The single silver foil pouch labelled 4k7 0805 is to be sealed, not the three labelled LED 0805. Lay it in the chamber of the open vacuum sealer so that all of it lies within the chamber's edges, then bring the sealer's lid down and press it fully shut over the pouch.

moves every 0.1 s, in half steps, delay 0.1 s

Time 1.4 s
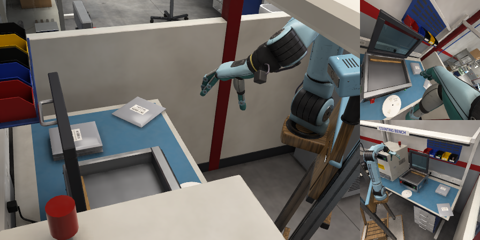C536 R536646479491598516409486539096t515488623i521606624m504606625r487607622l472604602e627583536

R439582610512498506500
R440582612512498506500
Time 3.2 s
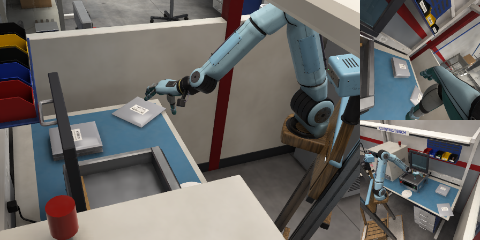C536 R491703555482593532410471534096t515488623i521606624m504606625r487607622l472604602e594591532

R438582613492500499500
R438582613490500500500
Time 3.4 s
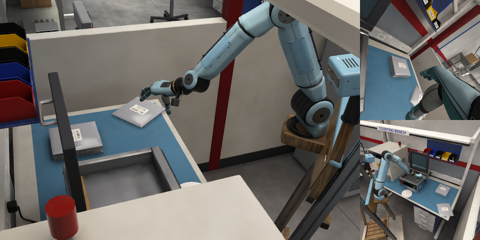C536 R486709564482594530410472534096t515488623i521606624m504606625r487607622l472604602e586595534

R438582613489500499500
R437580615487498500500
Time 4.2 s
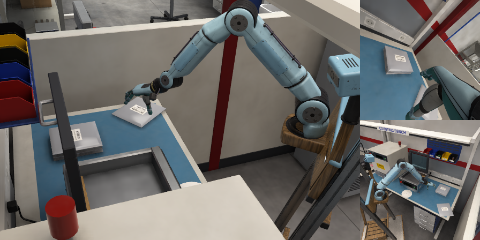C536 R466736599486598514409481537096t515488623i521606624m504606625r487607622l472604602e559616563

R435578616479498496500
R437580615479498496500
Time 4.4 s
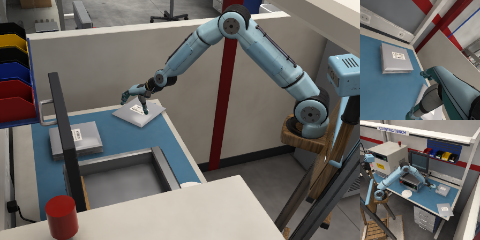C536 R460742608487599509409485538096t515488623i521606624m504606625r487607622l472604602e556623573

R437580615479498496500
R436580613480500497500
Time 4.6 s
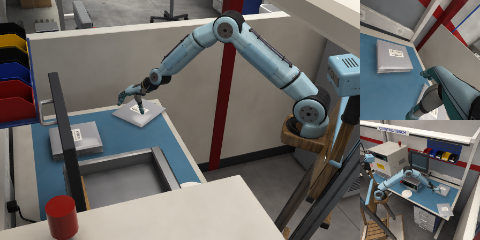C536 R455749617489599503408489538096t515488623i521606624m504606625r487607622l472604602e553632583

R438584609480500497500
R443590600483500498500
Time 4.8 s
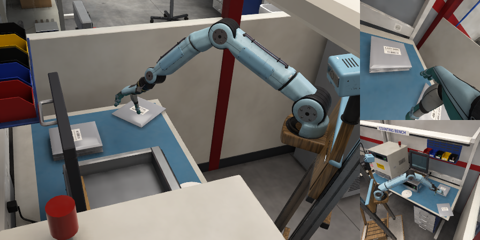C536 R450755626490600498408492539096t515488623i521606624m504606625r487607622l472604602e551642591

R454598584486498498500
R463604564489498499500
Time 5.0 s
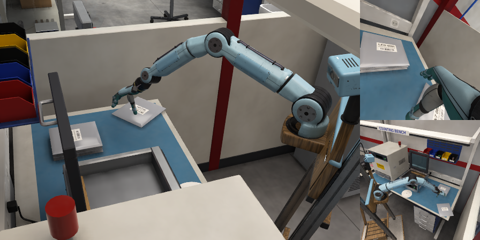C536 R445764635492599492408496539096t515488623i521606624m504606625r487607622l472604602e548660600

R476604541
R486596521496500501500
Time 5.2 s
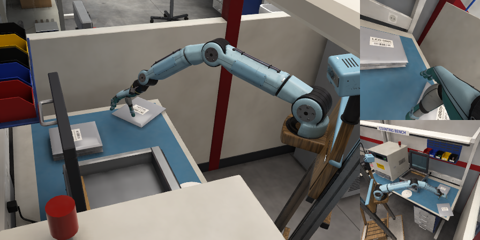C536 R443771638492599489408497538096t515488623i521606624m504606625r487607622l472604602e547667601

R495572509
R500542503
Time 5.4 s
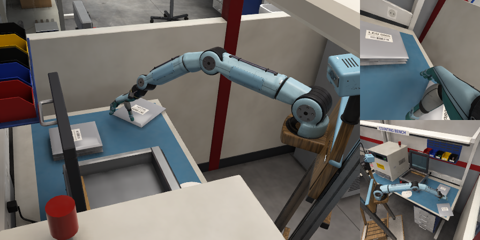C536 R442780640493599488408498538096t515488623i521606624m504606625r487607622l472604602e546680603

hold
hold
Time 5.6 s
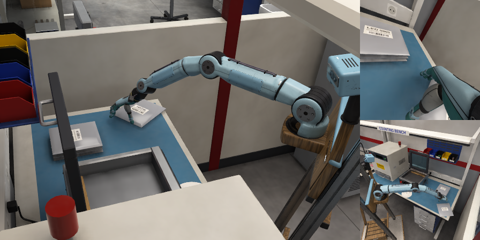C536 R442782640492599488408498538096t515488623i521606624m504606625r487607622l472604602e546682603

hold
hold
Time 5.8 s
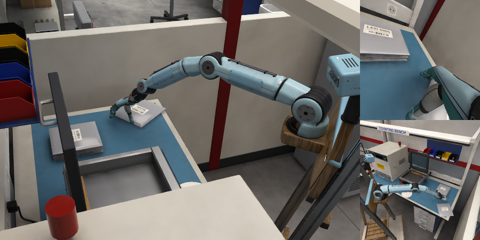C536 R442783640492599488408497539096t515488623i521606624m504606625r487607622l472604602e546683603

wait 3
R500494497
R502492496
hold
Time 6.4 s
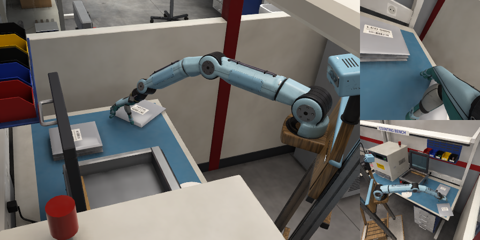C536 R442783640492599488408497539096t515488623i521606624m504606625r487607622l472604602e546682603

hold
hold
